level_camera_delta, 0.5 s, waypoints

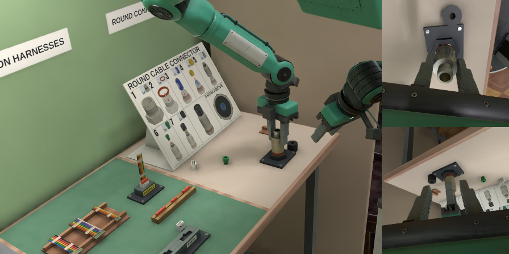R 280 573 1006, -29 83 48, -85 0 -53, 45. L 189 660 1153, 1 100 0, 62 -1 -78, 34. Base. Camera 1528, -4 46 89, 100 9 0

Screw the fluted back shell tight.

R500500500 L501499501501516500515 B500500500
